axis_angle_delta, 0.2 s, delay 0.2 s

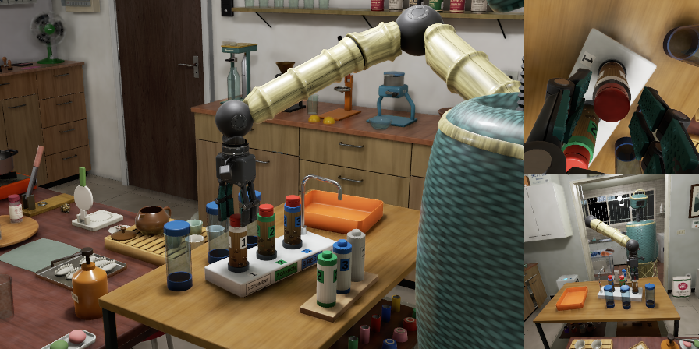R 715 73 1071, -1 0 -100, 95 30 -1, 53. Base. Camera -453 936 1616, 74 -60 -29, -63 -78 -1

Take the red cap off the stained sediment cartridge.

position: -0.1 0.0 -0.2; rotation: 0.73 -0.66 -0.18 0.1; gripper: 1.3
base: 0.0 0.0 0.0
